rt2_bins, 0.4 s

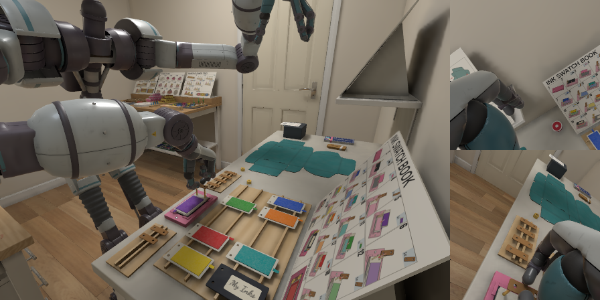R 508 12 58, 0 -3 -100, 10 100 -3, 3, tips 24 39 134, 27 69 136, 9 56 79. L 659 240 496, 0 0 -100, -100 0 0, 119, tips 22 14 152, 30 -130 154, 6 -130 154. Base. Camera 906 -455 412, -51 78 -36, 84 54 -2

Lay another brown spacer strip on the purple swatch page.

0 128 128 123 129 128 129 255 128 128 128 128 128 128 128 128 128 128 128 128 128 128 128 0 128 128 128 128 128 128 128 128 128 128 128 128
